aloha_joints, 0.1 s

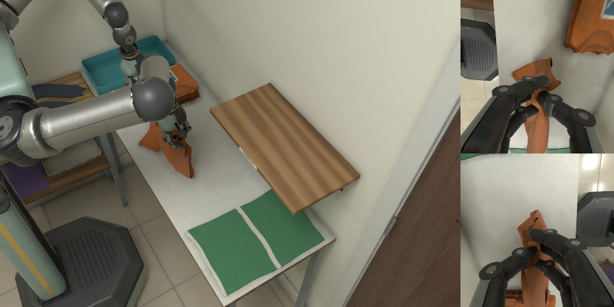R joints 115 28 -124 115 -65 5 -11, 495 -161 992, 9 -6 -99, -100 -5 -9, 2, tips 0 -9 145, 23 -1 144, 0 11 147, -23 -3 145. L joints 113 30 -120 117 -64 5 -3, 481 141 992, 8 0 -100, 99 7 8, 3, tips 0 8 144, 23 6 144, 0 -12 147, -23 -3 146. Torso joints 793. Base. Camera 175 -1086 2130, 30 54 -78, 88 -48 1
[1.966, 0.527, -2.101, 2.037, -1.124, 0.083, -0.048, 0.02, 0.000, 0.008, 0.144, 0.023, 0.006, 0.144, 0.000, -0.012, 0.147, -0.023, -0.003, 0.146, 2.006, 0.495, -2.166, 1.999, -1.126, 0.095, -0.187, 0.01, 0.000, -0.009, 0.145, 0.023, -0.001, 0.144, 0.000, 0.011, 0.147, -0.023, -0.003, 0.145, 0.793, 0.000, 0.000, 0.000]

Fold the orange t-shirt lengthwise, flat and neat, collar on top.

[1.941, 0.514, -2.114, 1.993, -1.106, 0.043, -0.078, 0.00, 0.000, -0.001, 0.139, 0.023, 0.007, 0.143, 0.000, -0.003, 0.144, -0.023, 0.002, 0.143, 1.975, 0.466, -2.179, 1.941, -1.116, 0.067, -0.211, 0.00, 0.000, 0.003, 0.139, 0.023, -0.002, 0.144, 0.000, 0.001, 0.144, -0.023, -0.007, 0.144, 0.793, 0.000, 0.000, 0.000]
